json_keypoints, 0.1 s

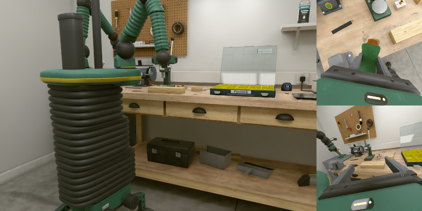R 253 -341 891, 85 52 -7, 52 -85 2, 110. L 458 177 844, 38 -7 -92, -41 -90 -10, 48. Base. Camera -955 -1133 879, 81 56 -17, 57 -82 -1
{"right": {"points": [150.5, -403.0, 899.6, 219.1, -285.4, 889.9, 286.6, -396.5, 892.3]}, "left": {"points": [412.6, 185.9, 954.7, 444.2, 146.9, 840.6, 472.2, 208.0, 847.5]}, "base": [0.0, 0.0, 0.000]}

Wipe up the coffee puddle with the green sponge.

{"right": {"points": [150.2, -402.7, 899.6, 218.9, -285.2, 889.9, 286.4, -396.3, 892.6]}, "left": {"points": [412.3, 186.3, 954.8, 444.3, 148.0, 840.8, 471.6, 207.6, 847.4]}, "base": [-7.4, -52.8, -0.014]}
